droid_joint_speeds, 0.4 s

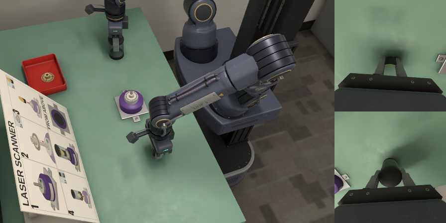R joints 11 19 28 110 -32 63 -131, 403 -178 68, 0 0 -100, -27 -96 0, 57. L joints 12 18 6 113 -29 50 13, 400 278 15, 0 0 -100, 1 -100 0, 27. Torso joints 412. Base. Camera 640 760 1014, -27 -51 -82, -93 35 9

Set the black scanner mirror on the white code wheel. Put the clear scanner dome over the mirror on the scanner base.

[0.00, 0.00, 0.00, 0.00, 0.00, 0.01, -0.01, 0.58, 0.00, -0.02, 0.01, -0.01, 0.01, 0.03, -0.01, 1.00, 0.000, 0.000, 0.000, 0.000]
